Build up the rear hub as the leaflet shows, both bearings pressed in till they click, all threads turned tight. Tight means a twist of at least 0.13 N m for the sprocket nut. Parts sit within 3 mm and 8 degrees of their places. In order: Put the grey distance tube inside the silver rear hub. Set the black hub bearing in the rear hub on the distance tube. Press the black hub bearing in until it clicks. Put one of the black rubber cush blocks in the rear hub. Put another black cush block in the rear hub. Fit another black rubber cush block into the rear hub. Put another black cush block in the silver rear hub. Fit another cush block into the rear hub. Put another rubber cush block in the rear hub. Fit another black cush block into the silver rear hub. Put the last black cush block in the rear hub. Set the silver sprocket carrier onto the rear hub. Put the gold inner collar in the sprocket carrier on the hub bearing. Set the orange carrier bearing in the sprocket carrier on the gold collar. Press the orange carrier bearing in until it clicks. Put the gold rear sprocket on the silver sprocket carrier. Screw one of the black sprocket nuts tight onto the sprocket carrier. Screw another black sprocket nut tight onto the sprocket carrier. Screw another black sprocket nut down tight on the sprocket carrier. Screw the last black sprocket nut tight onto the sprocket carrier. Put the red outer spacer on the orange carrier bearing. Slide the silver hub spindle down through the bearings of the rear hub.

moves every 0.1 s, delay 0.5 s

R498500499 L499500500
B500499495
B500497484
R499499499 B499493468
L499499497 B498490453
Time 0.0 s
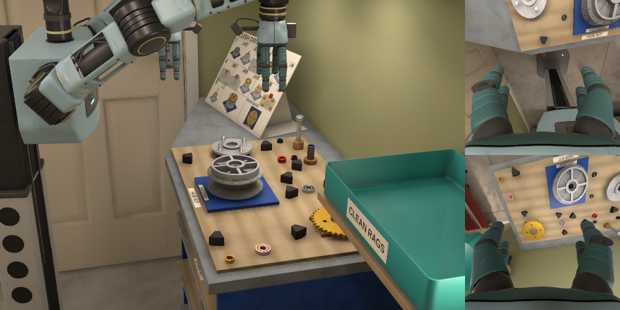C524 R521602587500600500494500600112t519434631i519566631m481566631r481434631e453566558 L456620667500600500506500400112t519566631i519434631m481434631r481566631e430578737

B498488441
B498486433
B497485429
B497486430
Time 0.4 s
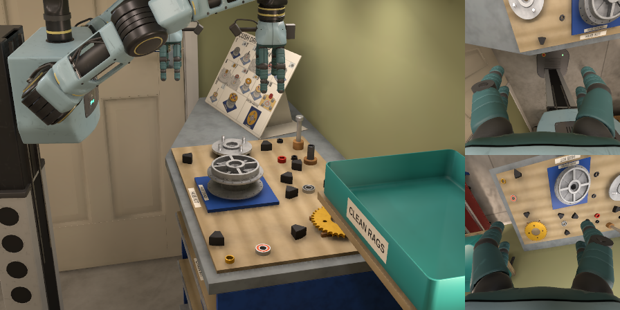C524 R519601580500600499499501600112t519434631i519566631m481566631r481434631e450566553 L458620663500600500501500400112t519566631i519434631m481434631r481566631e434578733

B497487435
B498488443
B499490454
B499494469
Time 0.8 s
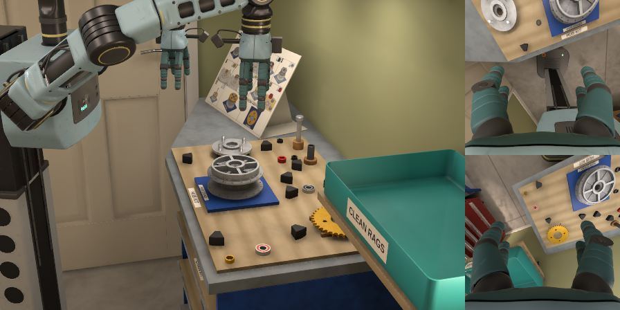C524 R507602548500600500518500598112t519434631i519566631m481566631r481434631e434566535 L463620640500600500482500402112t519566631i519434631m481434631r481566631e453578715

B499497485
B501499491
R499499504 B503498482
B506496465
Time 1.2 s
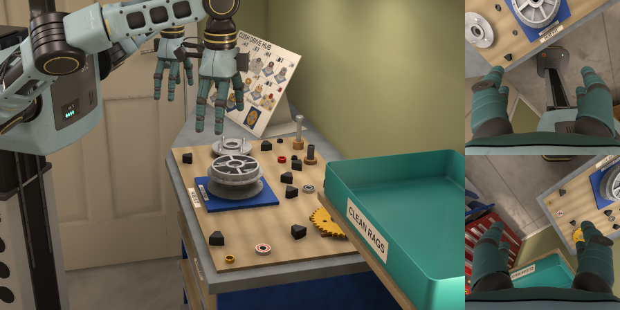C524 R489601520500600500536500593112t519434631i519566631m481566631r481434631e416566522 L462620619500600500465500406112t519566631i519434631m481434631r481566631e466578696

B508494450
B509493439
B509492432
B510492429
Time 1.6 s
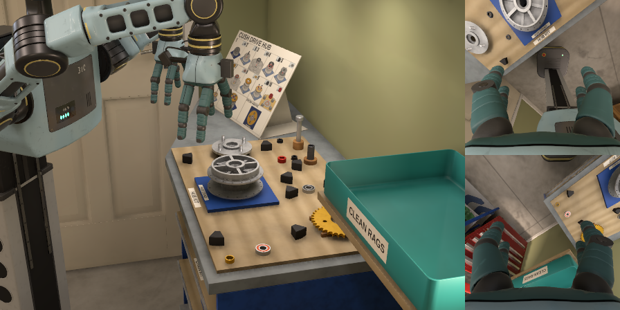C524 R485601515500600500540501592112t519434631i519566631m481566631r481434631e412566519 L463620615500600500460500408112t519566631i519434631m481434631r481566631e470578690

B510492431
B509493438
B508494447
B506495460
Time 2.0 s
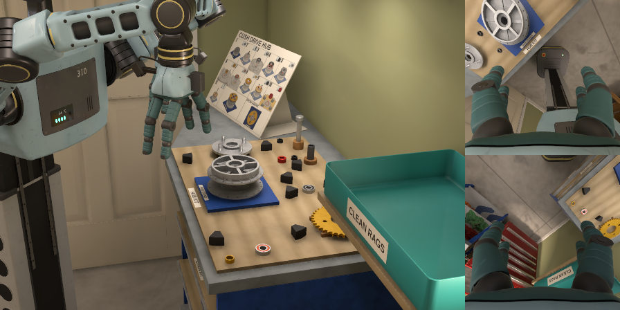C524 R470602493500600500554500584112t519434631i519566631m481566631r481434631e397566510 L464620596500600500446500416112t519566631i519434631m481434631r481566631e484578669

B504497475
hold
hold
hold
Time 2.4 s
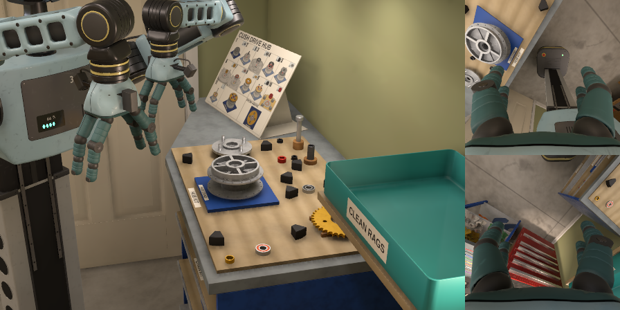C524 R448602474500600500569500573112t519434631i519566631m481566631r481434631e379566503 L461620576500600500431500427112t519566631i519434631m481434631r481566631e494578643

hold
hold
hold
hold
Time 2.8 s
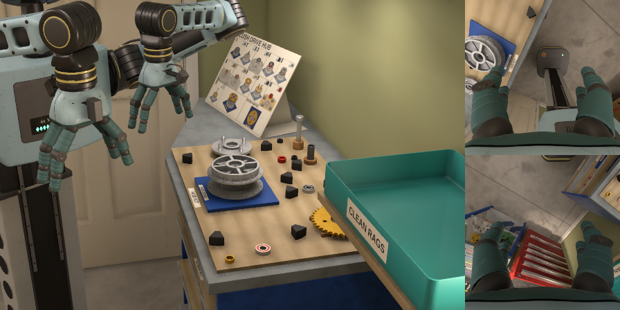C524 R442602469500600500572500569112t519434631i519566631m481566631r481434631e375566502 L460620571500600500428500430112t519566631i519434631m481434631r481566631e496578637

hold
hold
L500499501
L505499498498496502500
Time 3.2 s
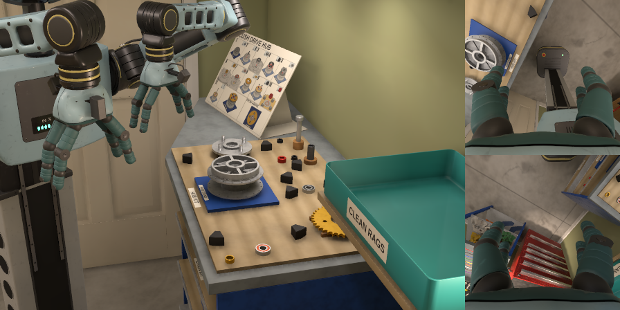C524 R442602470500600500572500569112t519434631i519566631m481566631r481434631e375566502 L460620571500600500428500430112t519566631i519434631m481434631r481566631e496578637

L519498494496487506500e506515510
L540498491492474512500e509529521
L567501494490459518500e510543535
L598510505490444521500e505550549
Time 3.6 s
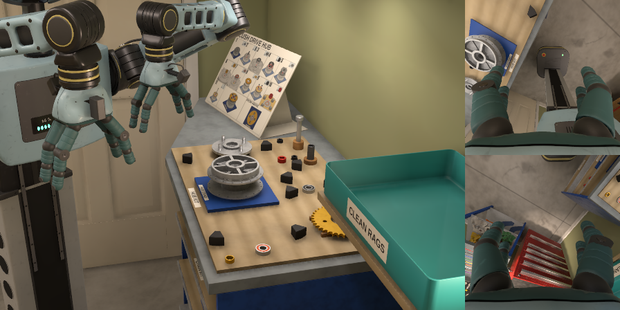C524 R442601470500600500572500569112t519434631i519566631m481566631r481434631e375566502 L460620571500600500428500430112t519566631i519434631m481434631r481566631e496578637

L624525527492430523500e496555562
L642542560497419522500e484552571
L645557598503413519500e471544576
L633564634509413516500e461532574
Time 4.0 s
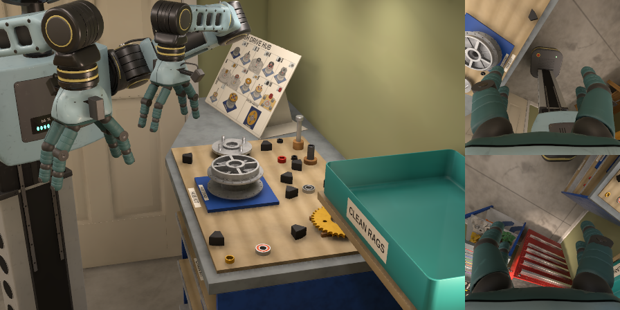C524 R442602470500600500572500569112t519434631i519566631m481566631r481434631e375566502 L470619568490599492446488417112t519566631i519434631m481434631r481566631e498585643

Re504501500 L608562657514418512500e455518566
L578551662517427508500
L549536646518441504500
L527519611515457501500
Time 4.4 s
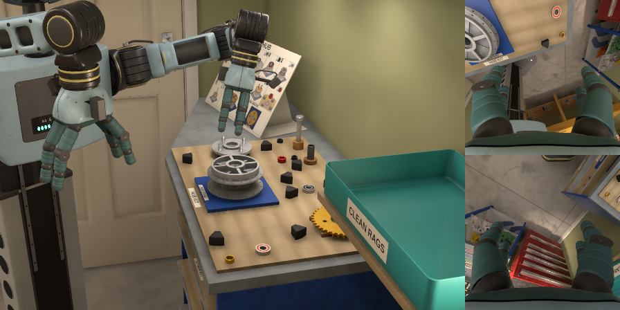C524 R442602470500600500572500569112t519434631i519566631m481566631r481434631e375566502 L510629580479594473525478405112t519566631i519434631m481434631r481566631e495602663

L512509568510474500500
L504503534
hold
hold
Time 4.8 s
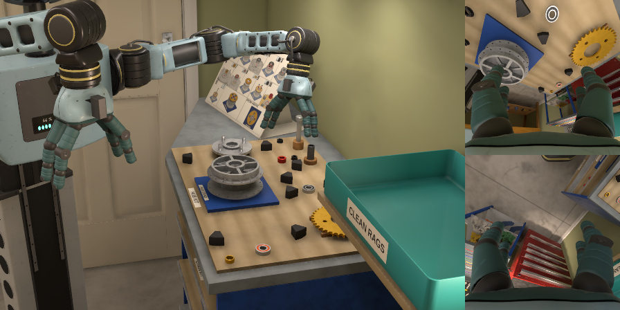C524 R442601470500600500572500569112t519434631i519566631m481566631r481434631e375566502 L540646627489596473588497452112t519566631i519434631m481434631r481566631e482606682

hold
hold
hold
hold
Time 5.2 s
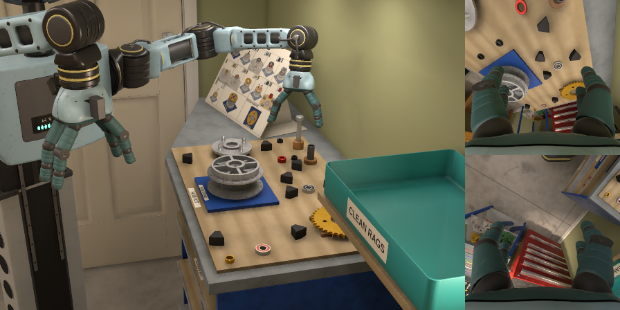C524 R442602470500600500572500569112t519434631i519566631m481566631r481434631e376566502 L543649644494598479596500472112t519566631i519434631m481434631r481566631e477605686

hold
L497498499
hold
L497498500
hold
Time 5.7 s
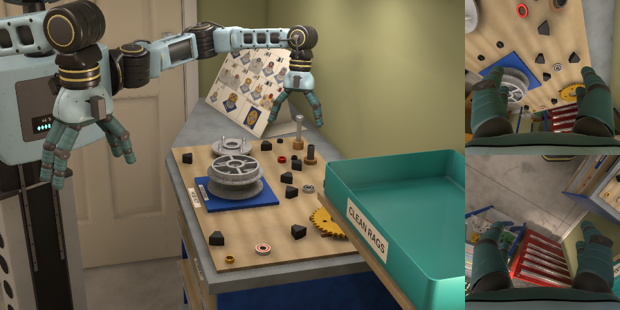C524 R442601470500600500572500569112t519434631i519566631m481566631r481434631e375566502 L543649644494598480596500473112t519566631i519434631m481434631r481566631e477605686

hold
L502502504t500492500i500508500m500508500r500492500
L507505510t500488500i500512500m500512500r500488500
L517511521501501500500t500488500i500512500m500512500r500488500
L525517530t500489500i500511500m500511500r500489500
L531522536t500489500i500511500m500511500r500489500
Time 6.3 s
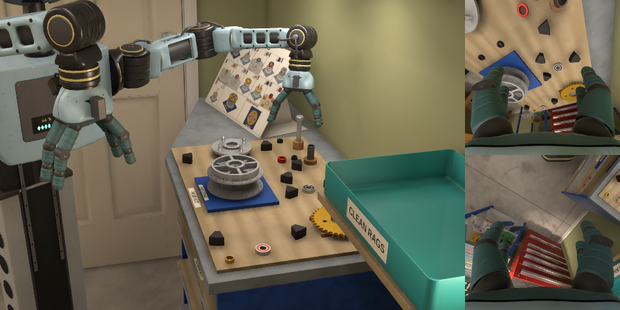C524 R442601470500600500572500569112t519434631i519566631m481566631r481434631e375566502 L543649644494598480596500473112t519566631i519434631m481434631r481566631e477605686

L531526537500501499500t500489500i500511500m500511500r500489500
L526529531t500489500i500511500m500511500r500489500
L518531524501501499500t500489500i500511500m500511500r500489500
L511530514t500496500i500506500m500506500r500494500
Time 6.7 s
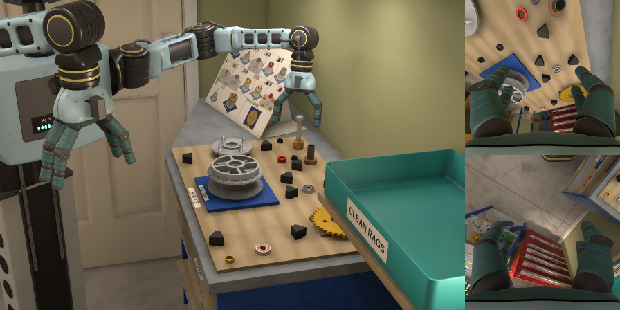C524 R442601470500600500572500569112t519434631i519566631m481566631r481434631e375566502 L547652649493598480596501472090t519553631i519447631m481447631r481554631e479605685

L505527508t500481497i500529495m500529495r500471495
L501522503t500496499i500505499m500505499r500495499
L499517501t500479495i500531491m500531491r500469491
L498511501500500499500t500507501i500491501m500491501r500509501
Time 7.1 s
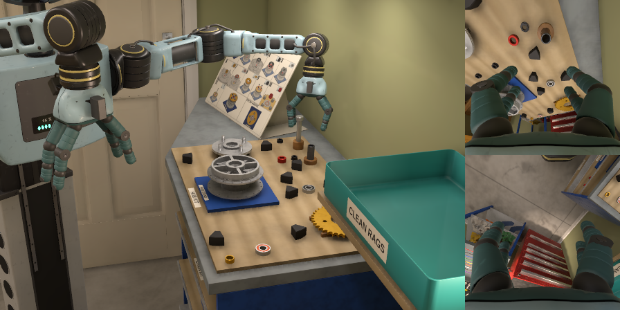C524 R442601470500600500572500569112t519434631i519566631m481566631r481434631e375566502 L556660659493598479596501471064t519539631i519459631m481459631r481541631e484607680

L498506500
hold
hold
hold
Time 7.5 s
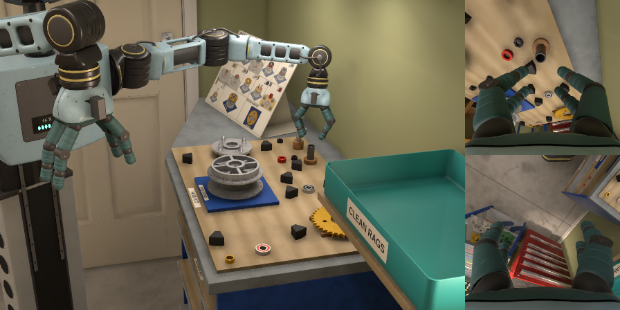C524 R442601470500600500572500569112t519434631i519566631m481566631r481434631e375566502 L558668661493598480596501471038t519528630i519474630m481474630r481526630e485608678

hold
hold
L497506501t500494500i500506500m500506500r500494500
L495512502t500488500i500512500m500512500r500488500
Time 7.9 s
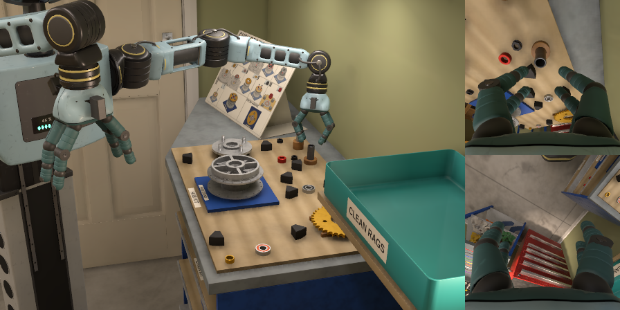C524 R442601470500600500572500569112t519434631i519566631m481566631r481434631e375566502 L558670661494598480596500471049t519534631i519468631m481468631r481532631e485608678

L495518502t500488500i500512500m500512500r500488500
L496518501t500488500i500512500m500512500r500488500
L498513501t500488500i500512500m500512500r500488500
L498507500t500494500i500506500m500506500r500494500
Lt500495499i500508498m500508498r500492498
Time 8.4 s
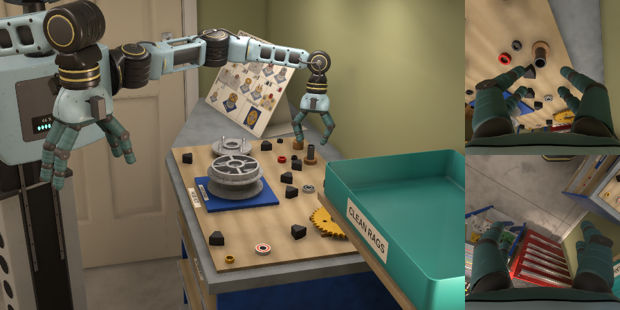C524 R442601470500600500572500569112t519434631i519566631m481566631r481434631e375566502 L558671661494598480596500471047t519532631i519468631m481468631r481532631e485608679

Lt500491496i500515494m500513494r500487494
Lt500486493i500523489m500520490r500480490
Li500522490
L499499500t500486494i500523490m500512495r500488495
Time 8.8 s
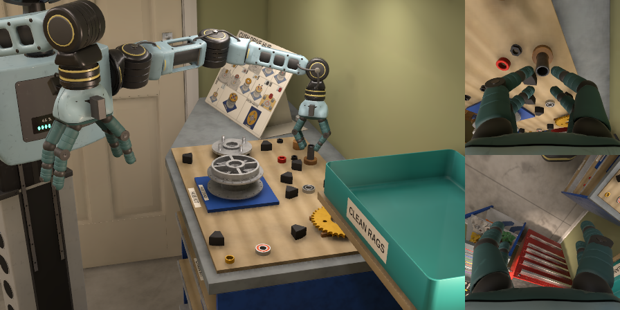C524 R442601470500600500572500569112t519434631i519566631m481566631r481434631e375566502 L557676661494598480596500471018t519517631i519482631m481482631r481518631e485608678

Lt500488496i500520492m500508497r500492497
Lt500493498i500513495m500501500r500499500
Lt500495499i500511497m500499501r500501501
Lt500494498
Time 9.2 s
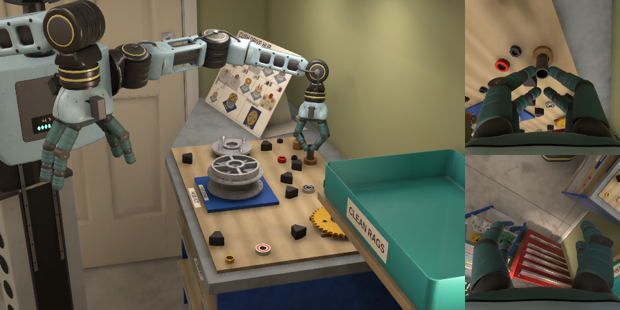C524 R442601470500600500572500569112t519434631i519566631m481566631r481434631e375566502 L557677661494598480596500471015t519515630i519484631m481494626r481506626e485608679

hold
L498498500i500511496
L498493500
L498485499
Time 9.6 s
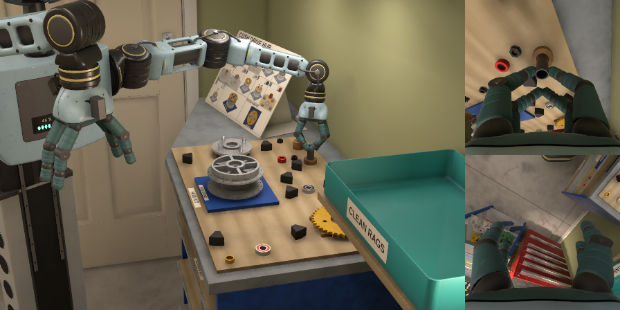C524 R442601470500600500572500569112t519434631i519566631m481566631r481434631e375566502 L557677661494598480596500471016t519516630i519484631m481493627r481507627e485608678

L494476496
L486469490
L472468479t500492498i500512495m500502499r500498499
L459469467t500491497i500515494m500505498r500495498
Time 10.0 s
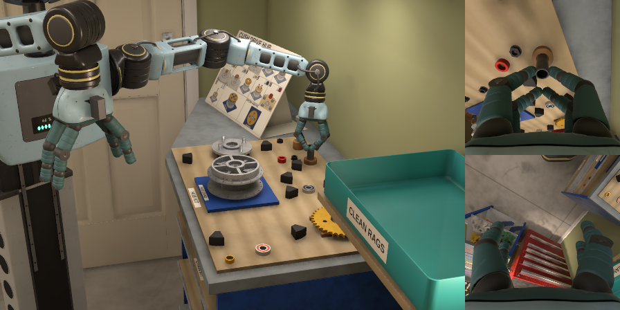C524 R442601470500600500572500569112t519434631i519566631m481566631r481434631e375566502 L557677661494598480596500471016t519516631i519483631m481493628r481508628e485608679

L449472459t500489496i500517493m500507497r500493497e471491524
L444474454t500488495i500519492m500508496r500492496e472493521
L441475453t500487495i500521491m500510495r500490495e474495518
L441476452t500486494i500523489m500512494r500489494
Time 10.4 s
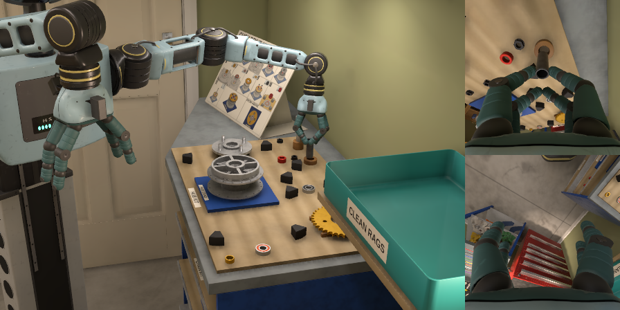C524 R442601470500600500572500569112t519434631i519566631m481566631r481434631e375566502 L554669659494598480596500471016t519516631i519484631m481493628r481507628e482606682

L440476452m500511494
L440476452
L440476452
L441477453e496500502
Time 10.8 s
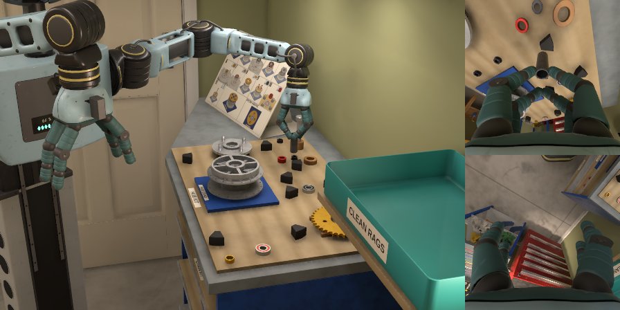C524 R442601470500600500572500569112t519434631i519566631m481566631r481434631e376567502 L539661646495598481596499471015t519515630i519484631m481494627r481506627e472603689

L442478454e502503499
L445482457
L455492465
L467504475
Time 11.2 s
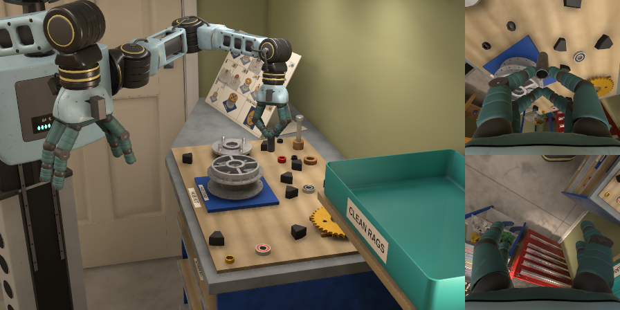C524 R442601470500600500572500569112t519434631i519566631m481566631r481434631e376566502 L521653631495598481596499471014t519515630i519484631m481495627r481506627e466601693

L480512485
L489515492
L495512497
hold
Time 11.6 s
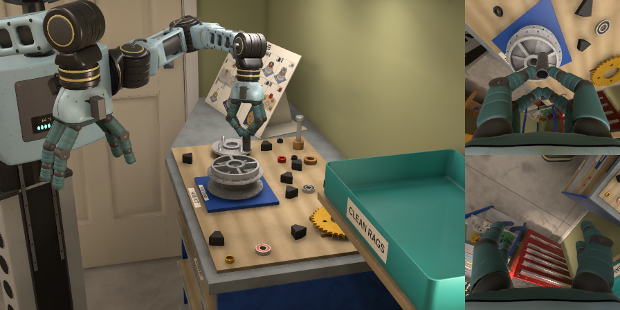C524 R442602470500600500572500569112t519434631i519566631m481566631r481434631e376566502 L505648617495598481596499471014t519515630i519484631m481495627r481506627e467602693

L499503500
hold
hold
hold
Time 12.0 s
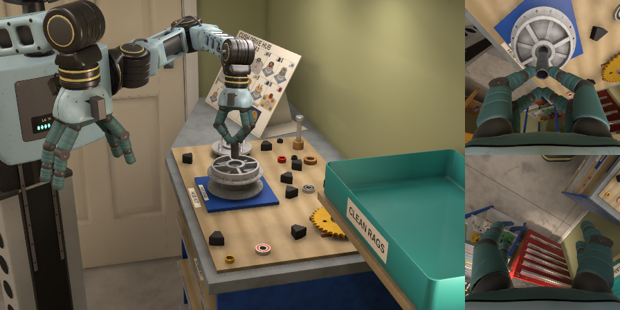C524 R442602470500600500572500569112t519434631i519566631m481566631r481434631e376566502 L500652614494598481596500471014t519515630i519484631m481495627r481506627e468602692

L498499500
hold
hold
hold
hold
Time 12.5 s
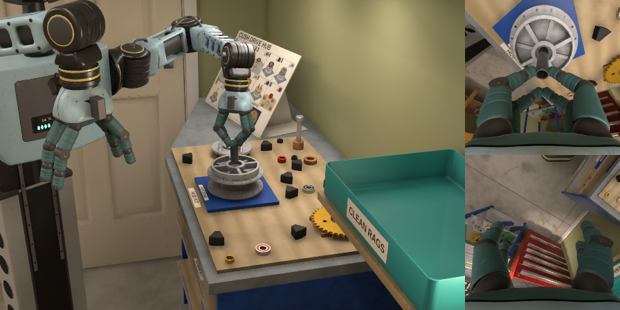C524 R442601470500600500572500569112t519434631i519566631m481566631r481434631e376566502 L500653613494598480596500471014t519515630i519484631m481495627r481506627e468601692

L499500500500500501500
L500501500
L501501500500500502500
L501502500
L500506500
L499511501
L499514501
L499516501
L499516500
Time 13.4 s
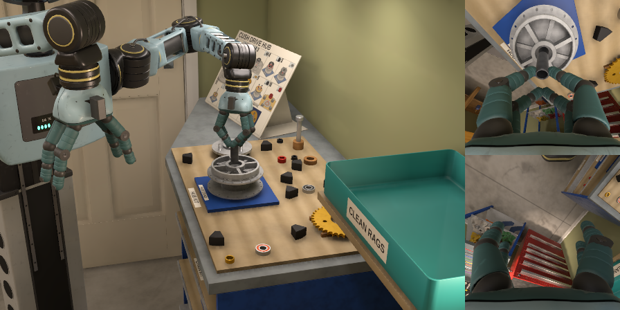C524 R442601470500600500572500569112t519434631i519566631m481566631r481434631e376566502 L500653613493598480596501471014t519515630i519484631m481495627r481506627e468602692

L498517500
L498517500
L498516500
L498512500
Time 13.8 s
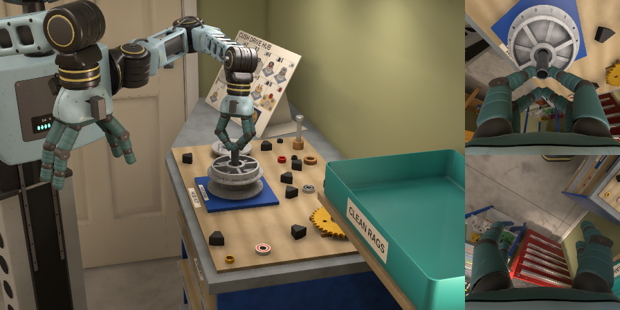C524 R442601470500600500572500569112t519434631i519566631m481566631r481434631e376566502 L501657614492598480596502471014t519515630i519484631m481495627r481506627e468601692

hold
Lt500491498i500517493m500505498r500495498
Lt500495499i500511495m500499500r500501500
hold
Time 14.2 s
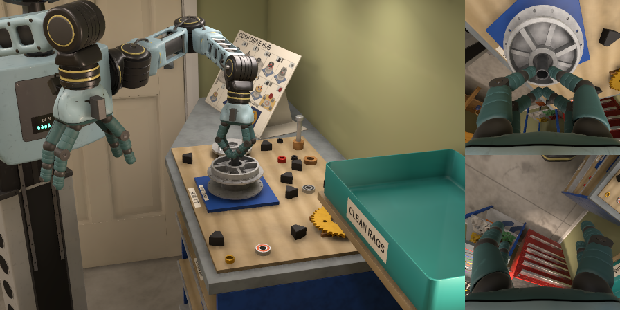C524 R442601470500600500572500569112t519434631i519566631m481566631r481434631e376566502 L501662613492598480596502471014t519515630i519484631m481495627r481506627e469601691

Li500511496
Lt500495498i500508497
L499498500t500498499i500503499
L499497500t500501500i500499500m500499500r500501500
